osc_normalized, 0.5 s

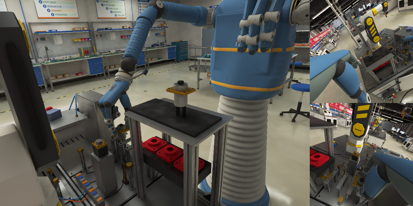R 914 -189 1087, 2 25 -97, 100 0 2, 25, tips 27 40 197, 27 110 199, 11 72 101, -18 68 90. L 687 292 1450, 0 0 -100, -100 0 0, 154, tips 27 17 196, 37 -167 198, 7 -168 200, -22 -169 194. Camera 1330 514 1498, -63 -69 -35, -72 69 -6

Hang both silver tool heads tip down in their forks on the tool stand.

[0.003, 0.008, -0.156, 0.000, 0.000, 0.000, 0.88, 0.000, 0.000, 0.000, 0.000, 0.000, 0.000, 0.000, 0.000, 0.000, 0.000, 0.000, 0.000, 0.000, 0.002, -0.001, 0.000, 0.000, 0.000, -1.00, 0.000, 0.000, 0.000, 0.000, 0.000, 0.000, 0.000, 0.000, 0.000, 0.000, 0.000, 0.000]
